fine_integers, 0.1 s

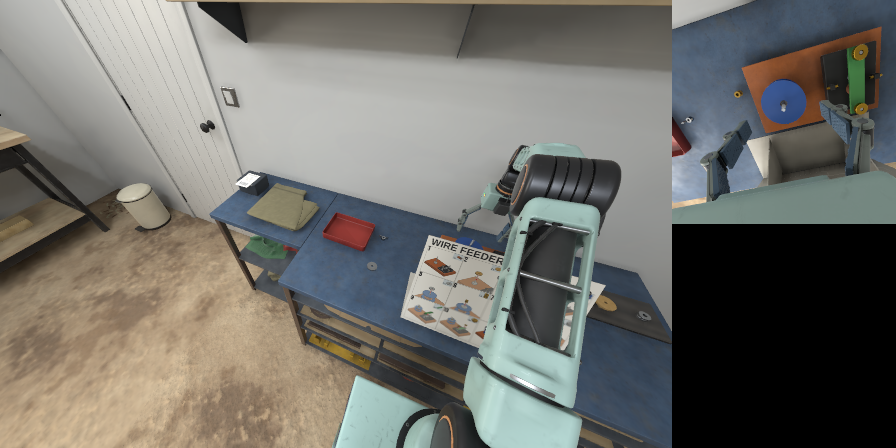R 673 -103 963, 0 0 -100, -2 -100 0, 116. Base. Camera -5 166 1543, 65 26 -71, 37 -93 0
67350,-10256,96282,31402,-350,65,11564,0,0,0

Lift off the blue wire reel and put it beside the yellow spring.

67429,-10201,95933,31377,-359,97,11561,-7,-18,-1
